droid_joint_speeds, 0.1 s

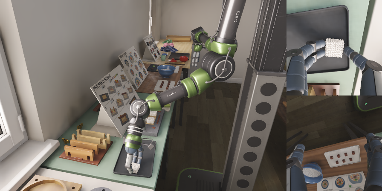R joints 63 -15 116 -24 -68 -141, 195 -542 1010, 0 0 -100, 16 99 0, 126, tips 0 -75 146, 12 74 147, -12 74 147. L joints 25 0 68 -43 -53 -99, 399 434 818, 0 0 -100, 12 99 0, 39, tips 0 29 146, 12 -27 147, -12 -26 147. Torso joints 838. Base. Camera 198 1061 1428, 23 -88 -41, -97 -25 0

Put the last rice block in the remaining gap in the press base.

[0.00, 0.00, 0.00, 0.00, 0.00, 0.00, 0.00, 0.000, 0.000, 0.000, 0.000, 0.000, 0.000, 0.000, 0.000, 0.000, 0.00, 0.00, 0.00, 0.00, 0.00, 0.00, 0.85, 0.000, 0.000, 0.000, 0.000, 0.000, 0.000, 0.000, 0.000, 0.000, 0.000, 0.000, 0.000, 0.00]
